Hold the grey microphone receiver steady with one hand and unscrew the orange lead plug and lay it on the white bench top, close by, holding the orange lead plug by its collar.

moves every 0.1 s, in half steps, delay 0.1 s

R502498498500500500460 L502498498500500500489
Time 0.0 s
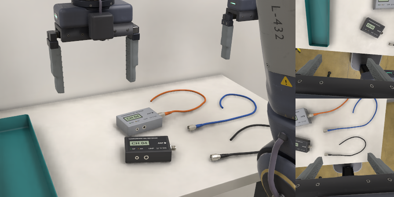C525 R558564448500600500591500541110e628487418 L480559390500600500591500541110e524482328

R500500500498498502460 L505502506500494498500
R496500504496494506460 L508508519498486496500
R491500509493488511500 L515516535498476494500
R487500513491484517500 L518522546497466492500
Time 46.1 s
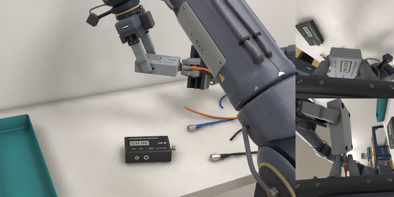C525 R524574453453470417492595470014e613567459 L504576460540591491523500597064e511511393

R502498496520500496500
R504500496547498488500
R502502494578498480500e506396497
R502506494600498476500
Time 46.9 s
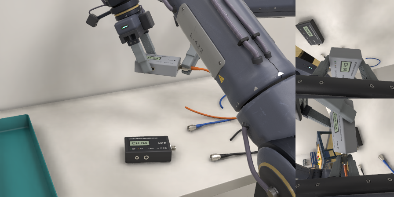C525 R524576453457558431514580559014e616528453 L504576459542590490524500597064e511511394

R506502502615498473500
R506502504613498473500
R506500504615498473500
R506498502613498473500e435448360
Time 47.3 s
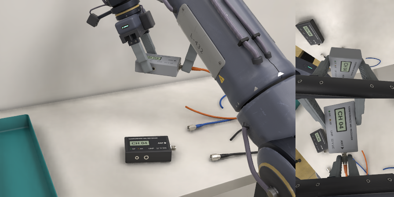C525 R525577455474597501524506597014e612500430 L505576460541590489524500597064e511512394

R506496502615500471500
R506496502615500471500
R506492502615498471500
R506492500615500471500
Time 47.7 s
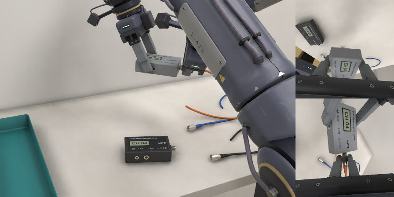C525 R525576456492568573517429568014e595494398 L505576460541591490524500597064e511511394

R506490500611500473500e383622382
R506490497608500475500
R506492497594500478500
R504494494572500484500
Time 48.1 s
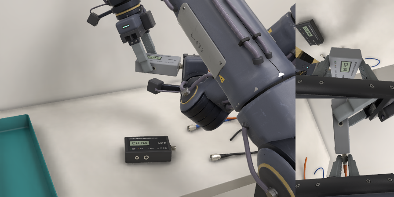C525 R525574456497495600498400495014e571517373 L505576460541591491523499597064e511511393

R504498494545500490500
hold
R506500495506500500500
hold
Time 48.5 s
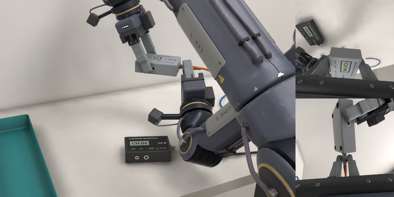C525 R525573456495461592490408461014e564535368 L505576459541591490524500597064e511511393

hold
R504500496500502502510
hold
hold
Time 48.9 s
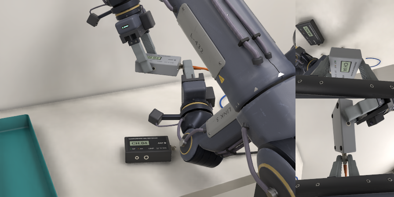C525 R525573456495461592490409461014e563535368 L505576459541591490524500597064e511511394

hold
R504502498
R504502500480500504500
R502504502453500510500
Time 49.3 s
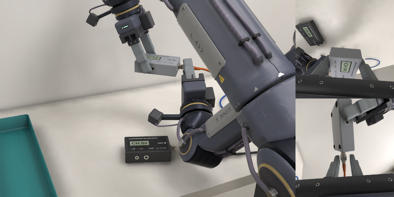C525 R525573456495461592491409460024e563535368 L504576460541591491523500597064e511511393

R502502502422500520500
R502506502400502524500
R502506500387502527500
R502508496385500527500
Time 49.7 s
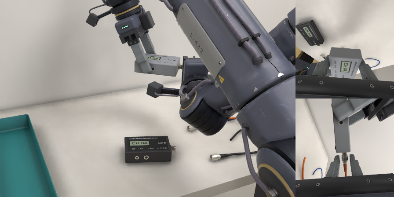C525 R525575456498511599502401511024e575511376 L504576460541591491523499597064e511511393

R502504494385500527500
R500502494385500527500
R498502494385500527500
R498502494381500528500
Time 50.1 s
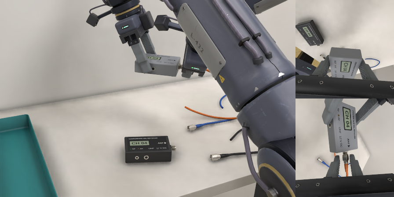C525 R525576455489579560519442579024e599493405 L504576460541591491523499597064e511511393

R500500494383500529500
R501500492381500528500
R501500490381500528500
R503500492381500528500
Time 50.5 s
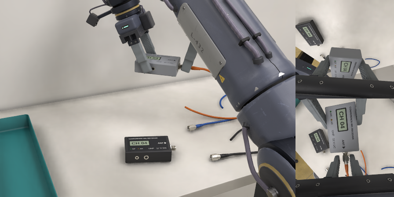C525 R524576454470594484523524594024e614504435 L504576460540591491523499597064e511511393

R503498492381500526500
R502498494381498528500
R502498494383498527500
R504498494390498525500
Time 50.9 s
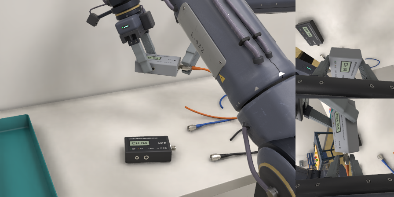C525 R524574453454544423511589544024e615534455 L504576460540591491523500597064e511511393

R504498494406498520500
R504502496422500518500
R504502496453500510500
R504502496480498504500
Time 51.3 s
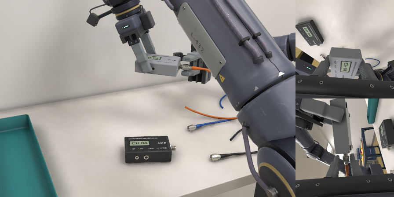C525 R524573453453479415495598479024e613563460 L504576460540591491523500597064e511511393

hold
hold
R502500498500500500476
hold
hold
